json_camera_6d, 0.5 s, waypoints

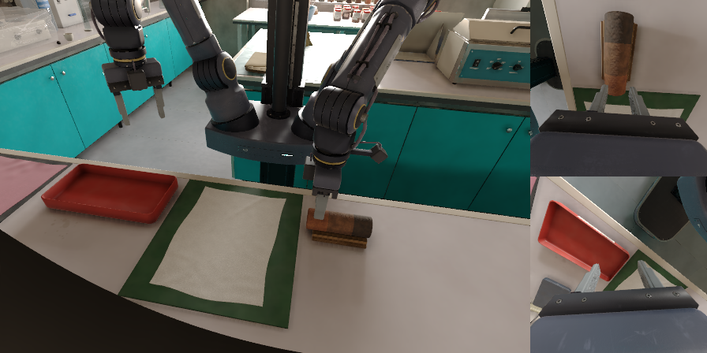R -285 -143 683, -3 79 61, 86 -30 42, 69. L 119 64 629, -3 79 62, -20 60 -78, 38. Base. Camera 1365, 3 -79 -61
{"right": {"position": [-0.285, -0.143, 0.683], "rotation": [-0.515, -0.537, 0.668, 0.857, -0.296, 0.422], "gripper": 0.069}, "left": {"position": [0.119, 0.064, 0.629], "rotation": [0.980, 0.144, -0.139, -0.199, 0.599, -0.776], "gripper": 0.038}, "base": [0.000, 0.000, 0.000]}

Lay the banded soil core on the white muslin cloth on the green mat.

{"right": {"position": [-0.285, -0.143, 0.683], "rotation": [-0.514, -0.537, 0.668, 0.857, -0.296, 0.422], "gripper": 0.069}, "left": {"position": [0.166, 0.095, 0.649], "rotation": [0.980, 0.138, -0.144, -0.198, 0.597, -0.777], "gripper": 0.071}, "base": [0.000, 0.000, 0.000]}
